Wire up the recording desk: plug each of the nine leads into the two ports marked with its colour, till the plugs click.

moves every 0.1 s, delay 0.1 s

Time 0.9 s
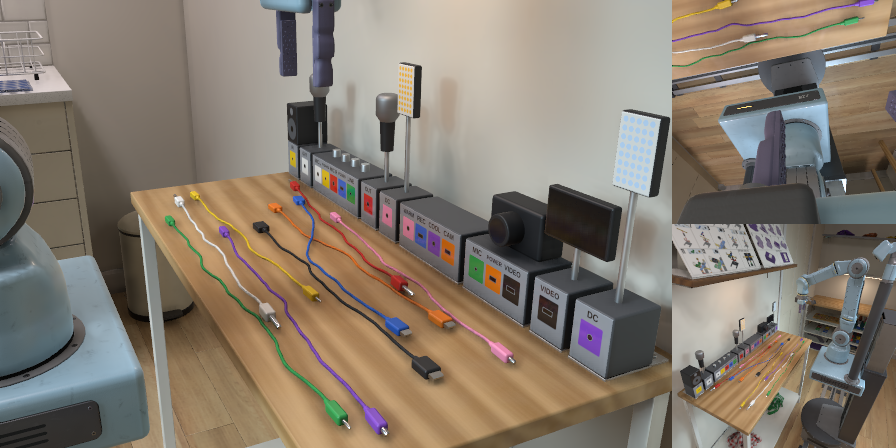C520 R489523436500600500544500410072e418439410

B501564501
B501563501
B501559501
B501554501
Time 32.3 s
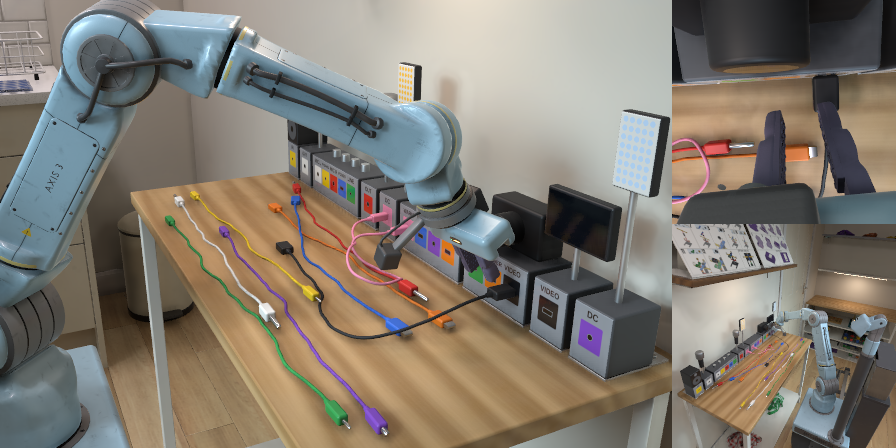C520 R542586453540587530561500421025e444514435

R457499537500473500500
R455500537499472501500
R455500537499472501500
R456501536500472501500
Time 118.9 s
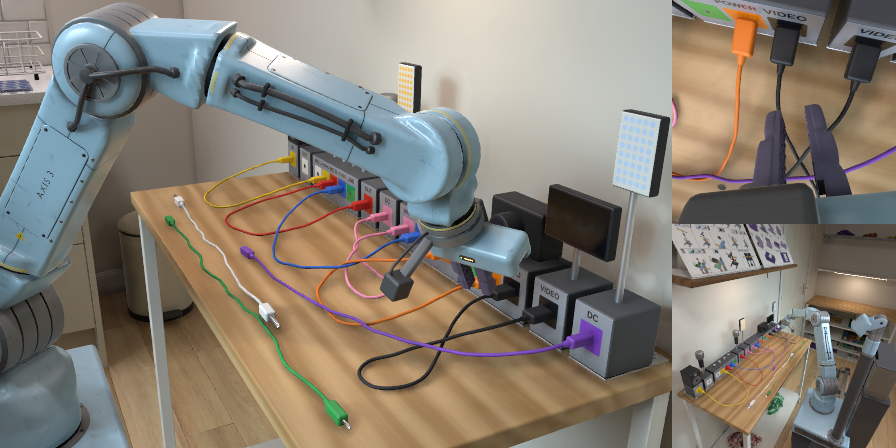C520 R538585439530586540580499441016e444516430

R451501543500475501500
R451501542500476500500
R451501542500476500500
R451501541499476501500
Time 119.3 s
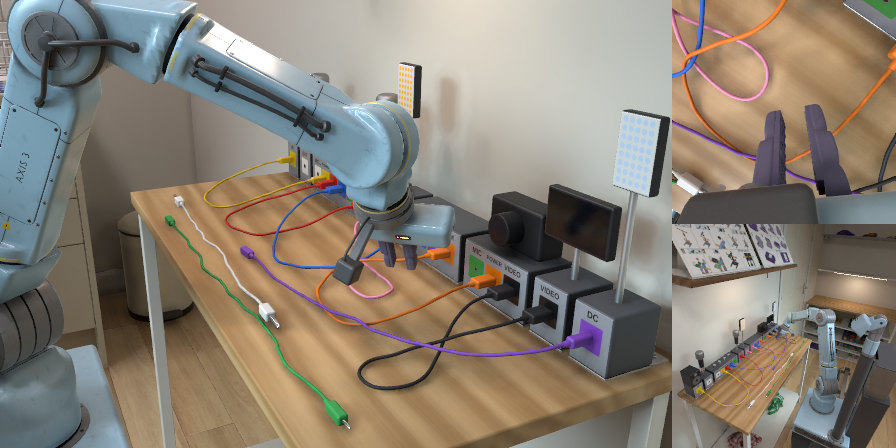C520 R516585457515586548596499473016e433509434

R451501542499475501500
R452500541500476501500
R451501541500476501500
R451501540500476501500
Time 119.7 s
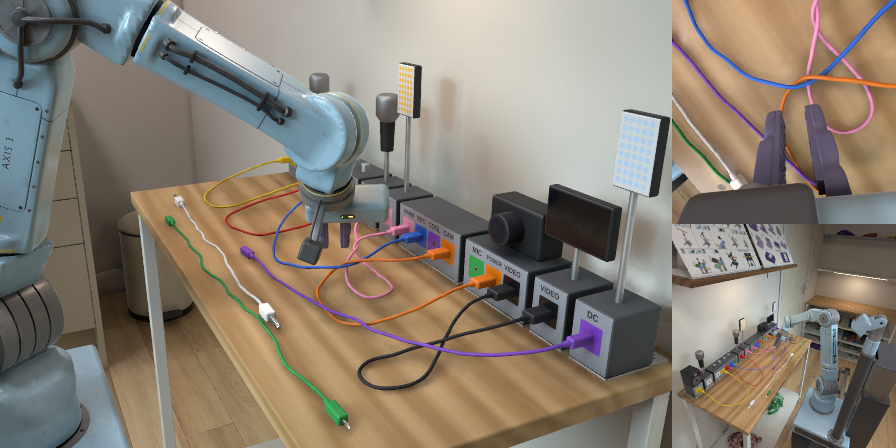C520 R495585475496587549600500509016e423505441

R452502540500476500500
R452505540500476500500
R456510536500477501500
R464515530500480501500
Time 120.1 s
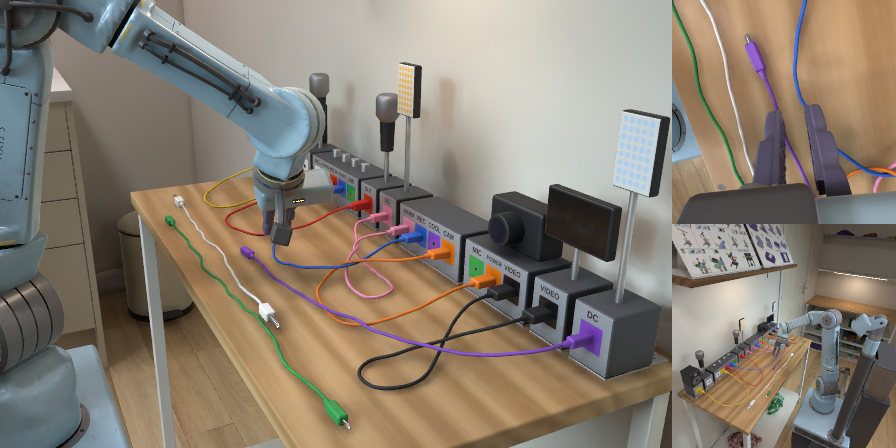C520 R474588491479587545590500543016e416502448

R476514519500487500500
R489507509500494500500
hold
hold
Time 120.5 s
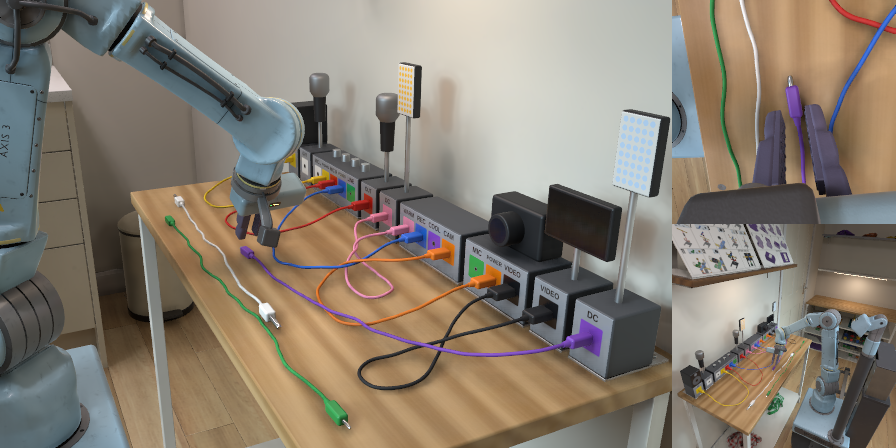C520 R468591496474587542584500554016e417503449

hold
hold
R498512503
R496522505501501501500
R497520504
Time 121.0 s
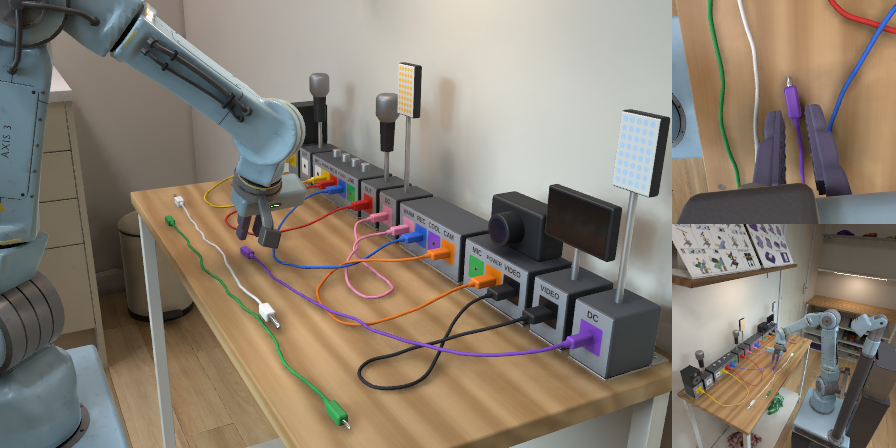C520 R467595497474587542585500553016e420503448

R499512501500500500484
R500506500
R500502500
hold
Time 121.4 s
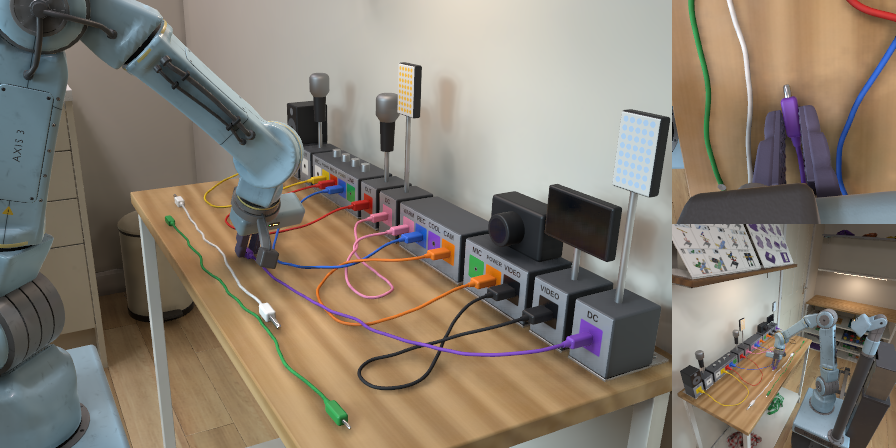C520 R467599498473587542585500553011e422504448

hold
hold
R500500500
R500493499
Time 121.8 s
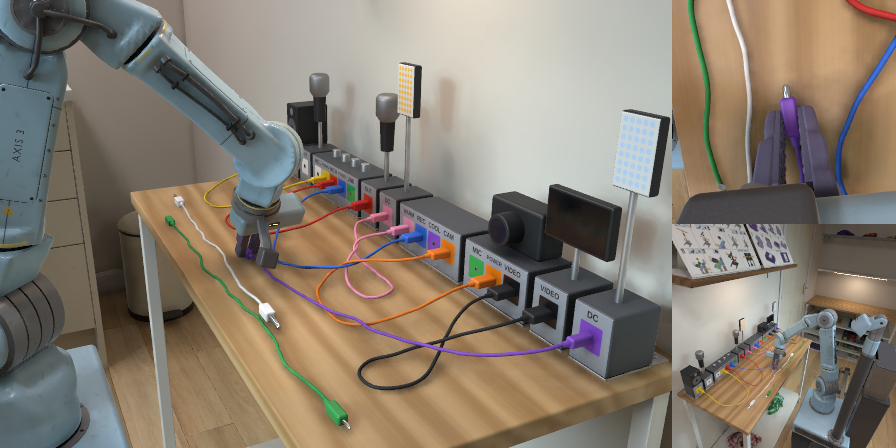C520 R467599498473587542585500553011e422504448

R502484497500501500500
R509475496500508500500
R518471496500516500500
R525477495500521500500
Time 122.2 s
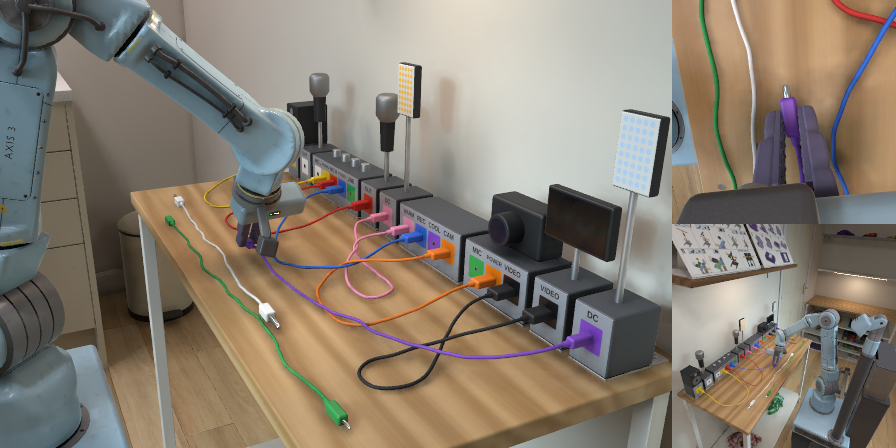C520 R470591497477587544589500546011e415502449

R530487494500524500500
R534494493500527500500
R534498492500527499500
R534499491500527499500
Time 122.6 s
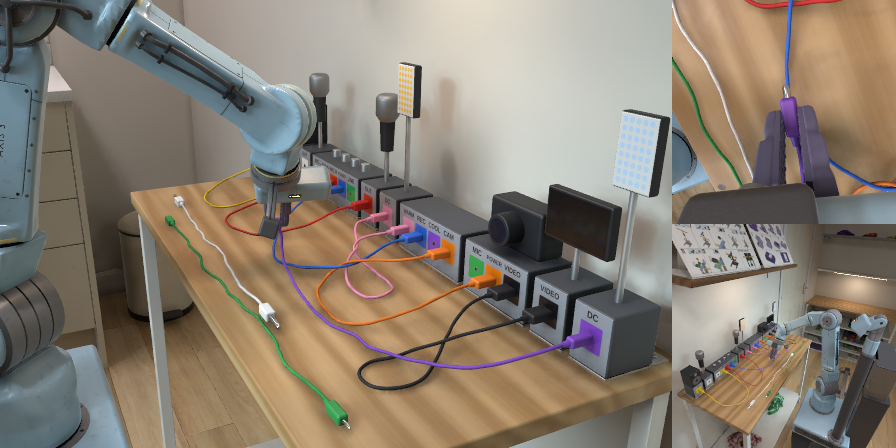C520 R483586494494587550599500510011e416502449

R533500491500527499500
R533500492500526500500
R533500491500526500500
R533500490500527499500
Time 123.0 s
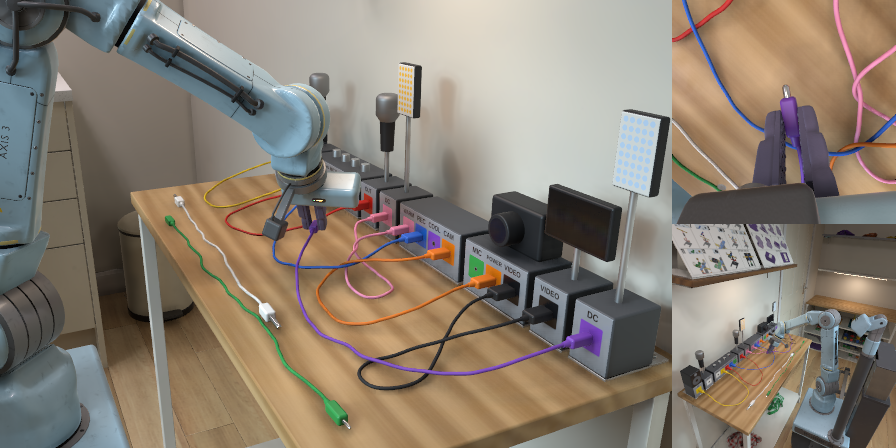C520 R498586490514587548596500471011e420503448

R532499491500526499500
R532499491500526500500
R533500490500527500500
R532502489500527500500
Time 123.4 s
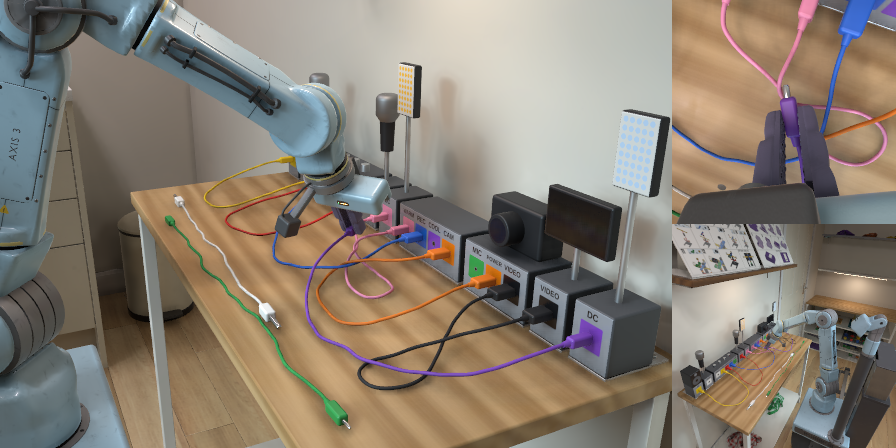C520 R512586486532587538577500436011e425505449

R532505489500526499500
R529508490500523499500
R524510493500519500500
R519509498500512500500
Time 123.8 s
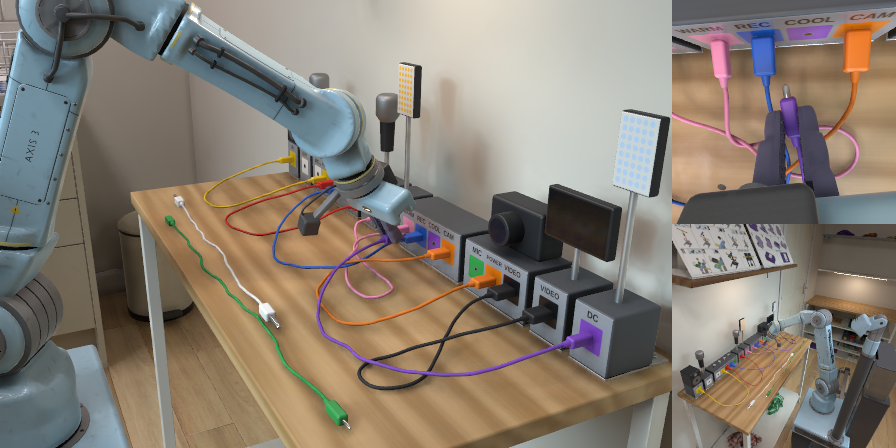C520 R525589482544586525549500413011e432507453

R513507502
R507504502
hold
hold
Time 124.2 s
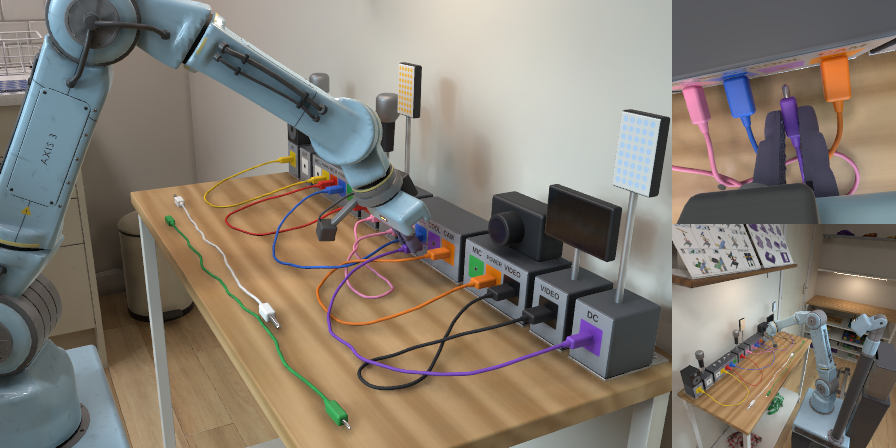C520 R530591482545586521543500410011e435509455

hold
R502500501
R504500502500501500500
R507501503
R508501504
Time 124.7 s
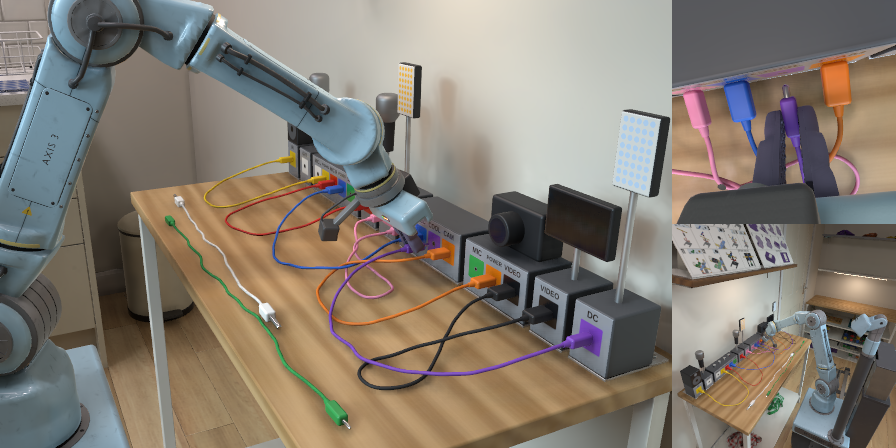C520 R531591483546586521542500409011e436509455

R510501505
R511501505
R514503506
R516504507
